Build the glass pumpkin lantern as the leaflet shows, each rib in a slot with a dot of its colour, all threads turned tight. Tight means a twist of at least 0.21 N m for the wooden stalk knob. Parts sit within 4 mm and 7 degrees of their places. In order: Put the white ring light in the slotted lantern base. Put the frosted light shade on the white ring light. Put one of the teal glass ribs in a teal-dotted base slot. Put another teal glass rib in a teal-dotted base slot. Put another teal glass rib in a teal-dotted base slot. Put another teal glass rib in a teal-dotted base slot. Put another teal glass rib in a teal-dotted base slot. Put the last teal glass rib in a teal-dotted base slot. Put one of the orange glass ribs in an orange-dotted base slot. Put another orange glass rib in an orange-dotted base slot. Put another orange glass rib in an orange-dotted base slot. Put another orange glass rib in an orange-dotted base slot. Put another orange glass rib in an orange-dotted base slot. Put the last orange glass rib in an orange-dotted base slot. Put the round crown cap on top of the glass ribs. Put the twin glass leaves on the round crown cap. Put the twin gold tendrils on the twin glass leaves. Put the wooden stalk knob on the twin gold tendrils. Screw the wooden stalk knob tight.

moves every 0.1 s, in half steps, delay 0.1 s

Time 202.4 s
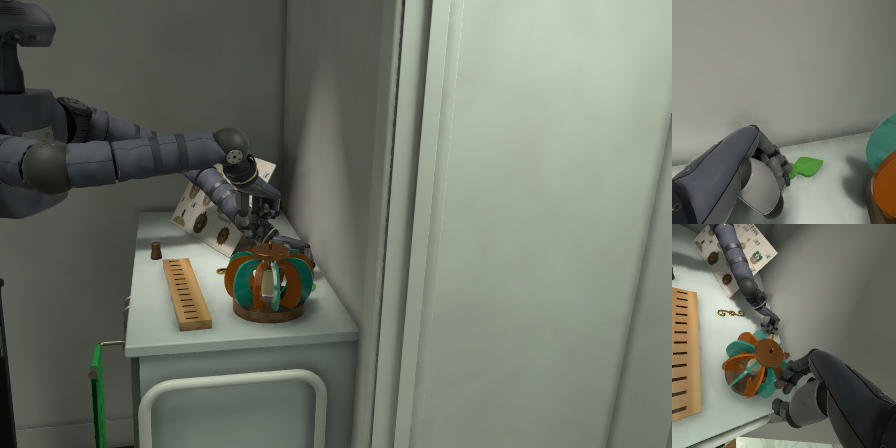C517 R459602576500600500545500589012t515533624i524561626m506560625r490541566l479539560e378562525 L484657654532575443406518471000t521456580i517448626m506457574r490460566l478461559e390594723

L483502531i500502499e487492527
L491502518
Li501504499
L500502500i500502500
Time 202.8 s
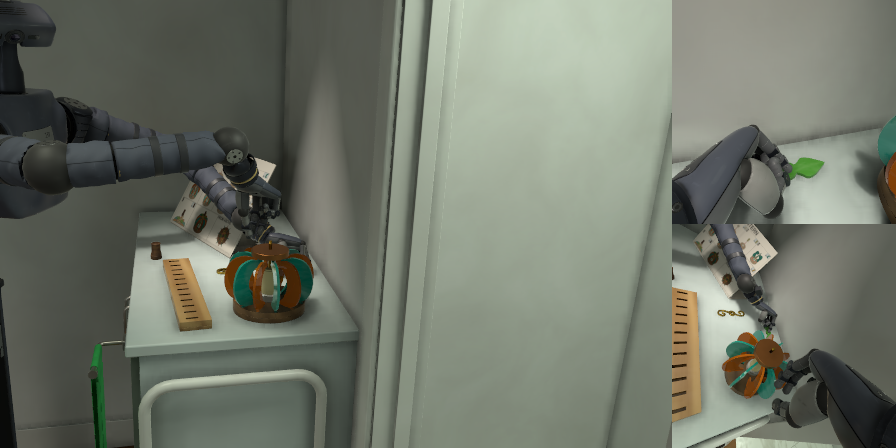C517 R459602576500600500545500589012t515533624i524561626m506560625r490541566l479539560e378562525 L482657658532575443406517471000t521456580i517450625m506457574r490460566l478461559e388593727

Li500503499
Li499500500
Rt500495501i499506501m500497497 Li500499500
Rt500482503i498521503m499486485
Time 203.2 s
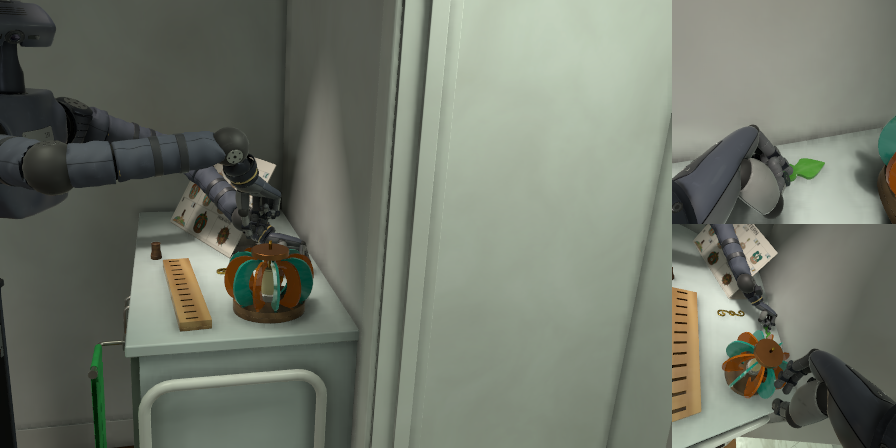C517 R459602576500600500545500589013t515532625i524562626m506559625r490541566l479539560e378562525 L482657659532576443406517471000t521456580i517453624m506457574r490460566l478461559e388593727

Rt500466501i496534501m499483467
Rt500462498i493536497m500490460 Li499497501
Rt500472496i494524495m501498468 Li499496502
Ri495511497m501501484
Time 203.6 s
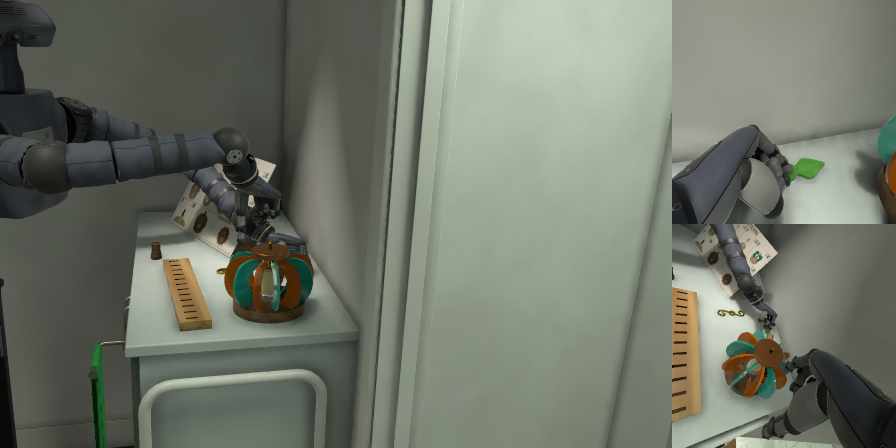C517 R459602576500600500545500589065t515493625i517602625m506544581r490541566l479539560e378562525 L482657658532576443406517471000t521456580i517451625m506457574r490460566l478461559e388593727

Rm500500493 L500502500i500499500
Li500501500
L500498500
L500480500
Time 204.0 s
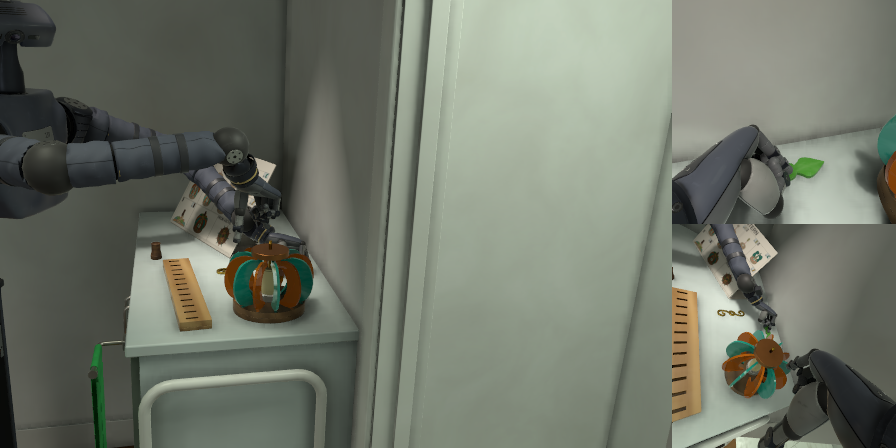C517 R460602576500600500545500589070t515488623i515603624m506544574r490541566l479539560e378562525 L482657658532576443406517471000t521456580i517452625m506457574r490460566l478461559e388593727

L496458500502506500500
L476444503508524504500
L456442508516540509500
L453446512518542507500
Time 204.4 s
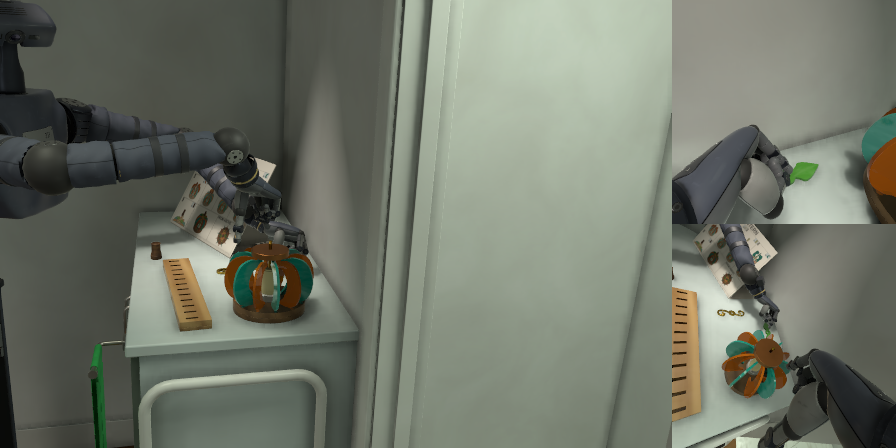C517 R460602576500600500545500589070t515488623i515603624m506544574r490541566l479539560e378562525 L477647659520580444402516488000t521456580i517452625m506457574r490460566l478461559e389578732

L458454510516538505500
L462462508516536503500
L466462508516534503500
L468462508516532503500
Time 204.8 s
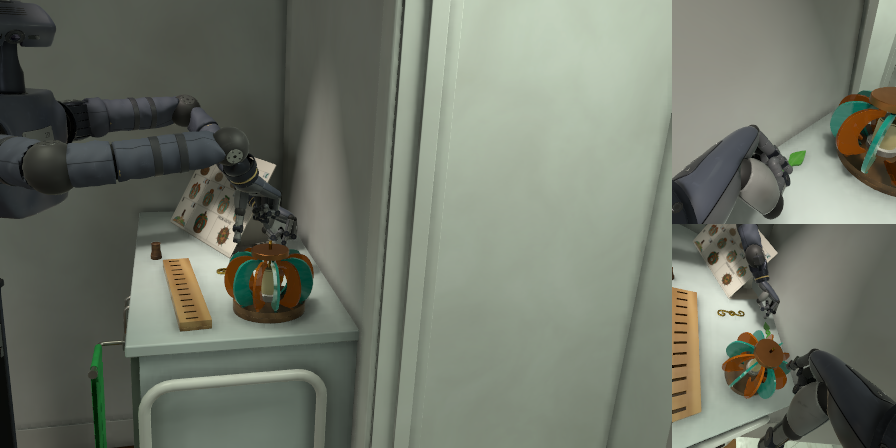C517 R460602576500600500545500589070t515488623i515603624m506544574r490541566l479539560e378562525 L468638661504587451402513516000t521456580i517452625m506457574r490460566l478461559e391555731

L472466505512528501500e499432480
L478476505508520500500e492470500
L480482507508518502500e490484508
L482484505508516502500e492486506
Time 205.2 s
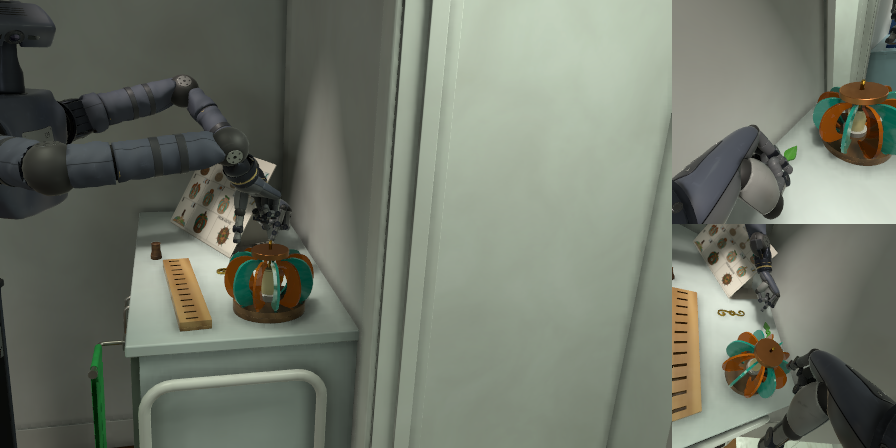C517 R459602576500600500545500589070t515488623i515603624m506544574r490541566l479539560e378562525 L462632663496590457406511533000t521456580i517452625m506457574r490460566l478461559e390546730

L484486503508514500500e492486504
L484484503508514498500e492490506
L484482503506514498500
L484484501506514500500
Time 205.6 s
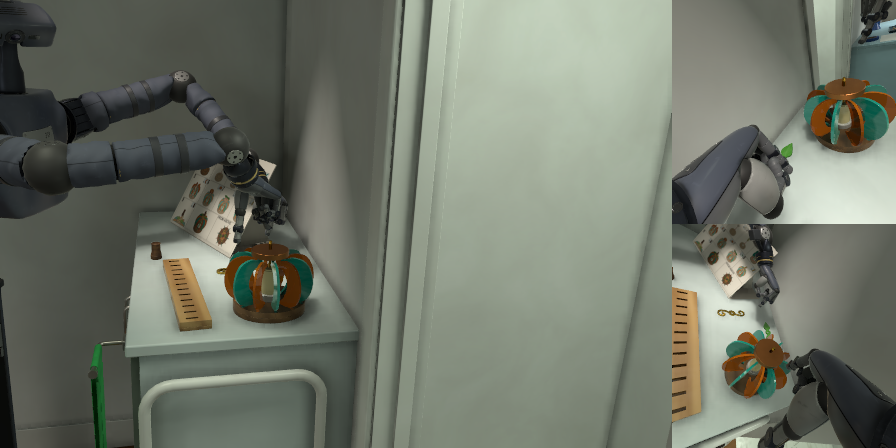C517 R460602576500600500545500589070t515488623i515603624m506544574r490541566l479539560e378562525 L458629664493593463411510544000t521456580i517452625m506457574r490460566l478461559e387543731

L484484503506514500500
L484484503506514500500
L484484503506514500500e490490506
L466466504512530495500e481484515
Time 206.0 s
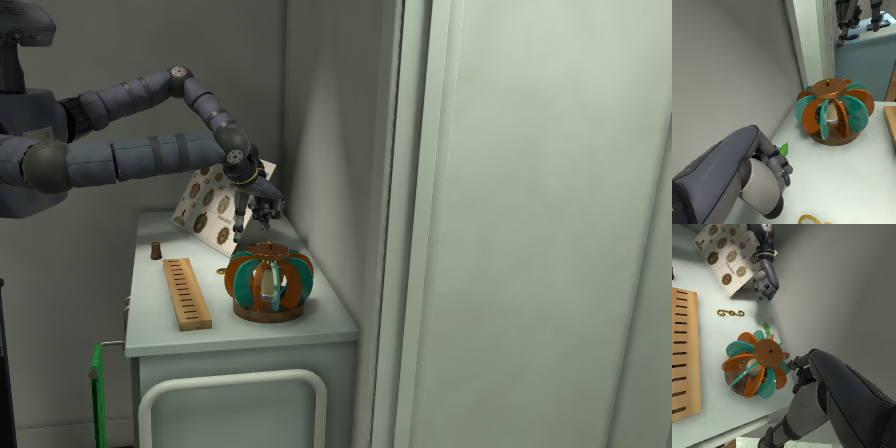C517 R460602576500600500545500589070t515488623i515603624m506544574r490541566l479539560e378562525 L455626665489594469416508554000t521456580i517452625m506457574r490460566l478461559e386540732

L434436509523558487500e461470530
L414418512527574481500e448478545
L409414514527578479500e445504557
L421428516521568481500e454520550
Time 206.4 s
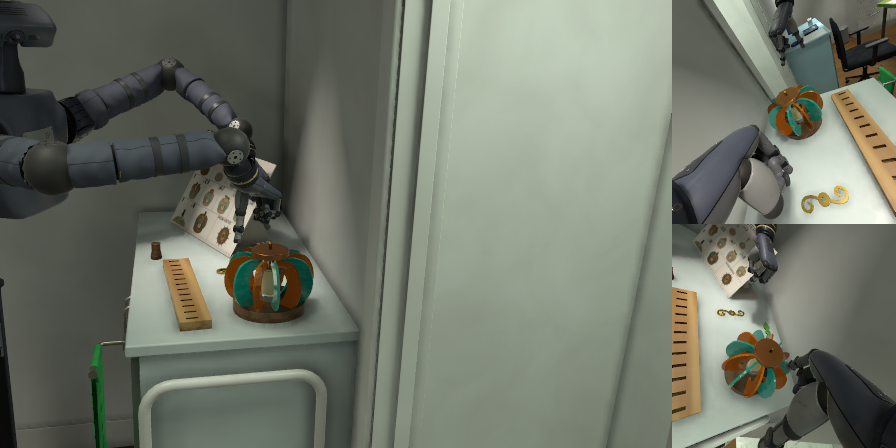C517 R459602576500600500545500589070t515488623i515603624m506544574r490541566l479539560e378562525 L438610668493599492453504588000t521456580i517452625m506457574r490460566l478461559e375537741

L445448513513550483500e468520536
L468470508508530490500e483516521
L488488503504512498500
hold
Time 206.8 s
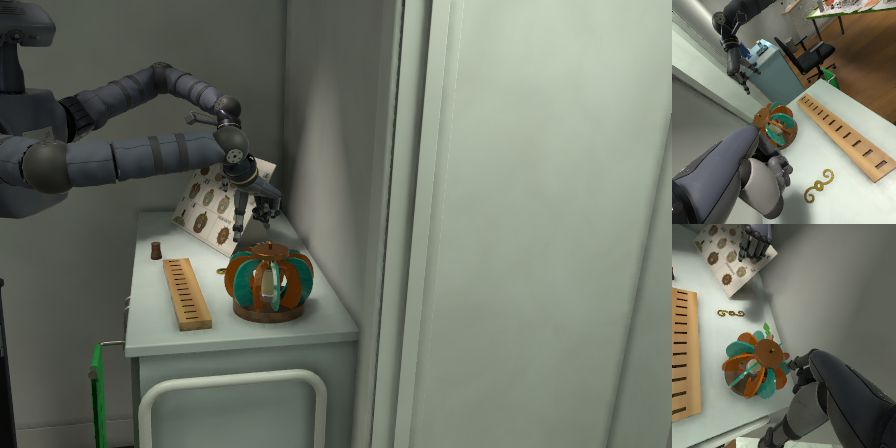C517 R460602576500600500545500589070t515488623i515603624m506544574r490541566l479539560e378562525 L430602670500600500477500597000t521456580i517452625m506457574r490460566l478461559e370540747

hold
hold
hold
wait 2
B500500501
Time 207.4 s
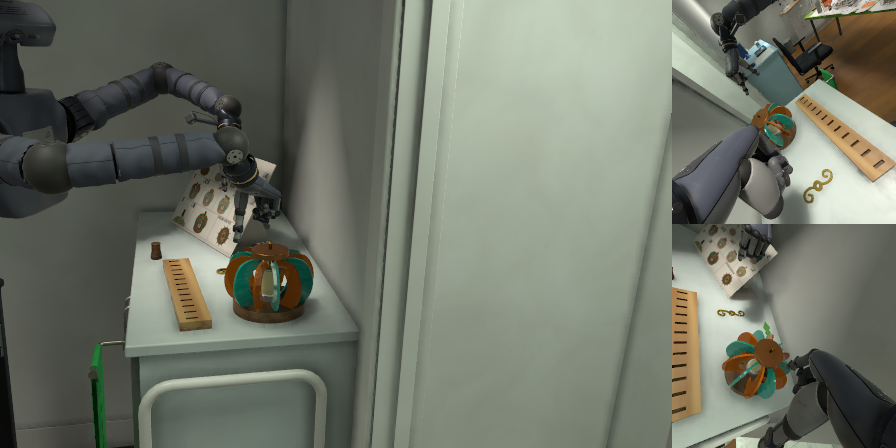C517 R460602576500600500545500589070t515488623i515603624m506544574r490541566l479539560e378562525 L430602670500600500477500597000t521456580i517452625m506457574r490460566l478461559e371540747

B500500510
B500500525
B500500541
R500498508 L498500508 B500500553
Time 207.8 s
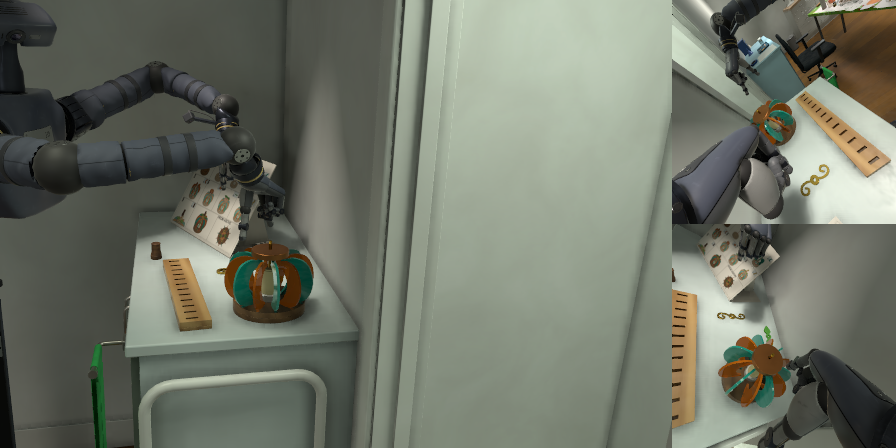C517 R463602587500600500538499592071t515488623i515603624m506544574r490541566l479539560e385562530 L427602678500600500470499595000t521456580i517452625m506457574r490460566l478461559e362540751

R500498510 B500500563
B500500568
B500500568
R498500498 B500500563
